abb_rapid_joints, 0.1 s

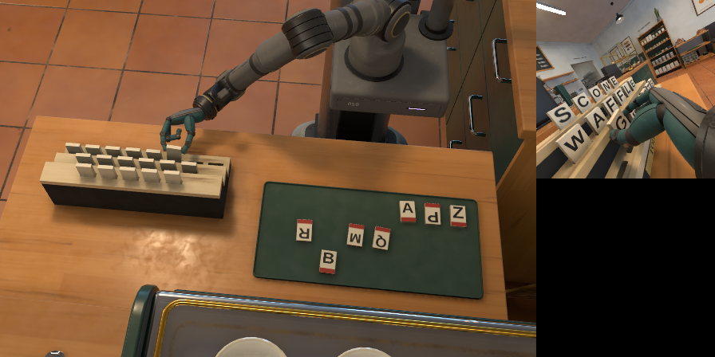R joints 39 61 -34 106 -19 -79 111, 371 -456 80, 98 -2 -19, 0 -99 12, 18, tips 13 18 105, 13 60 105, 6 37 53. Torso joints 520. Base. Camera 1170 -150 1334, -51 -6 -86, -10 100 -1
MoveAbsJ [39.3,61.5,-33.7,106.3,-19.0,-79.2,111.0], vmax, fine, tool0;
g_MoveTo 18.0;
Set_thumb [12.9,17.9,104.7];
Set_index [12.8,59.7,105.2];
Set_middle [5.7,37.4,53.0];
Set_torso [520.1];
Set_base [0.0,0.0,0.0];

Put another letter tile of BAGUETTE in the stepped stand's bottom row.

MoveAbsJ [39.2,62.0,-33.6,106.2,-18.5,-79.3,110.2], vmax, fine, tool0;
g_MoveTo 3.2;
Set_thumb [13.9,28.7,102.8];
Set_index [13.9,49.7,103.2];
Set_middle [5.7,37.5,52.9];
Set_base [0.0,-0.1,0.0];
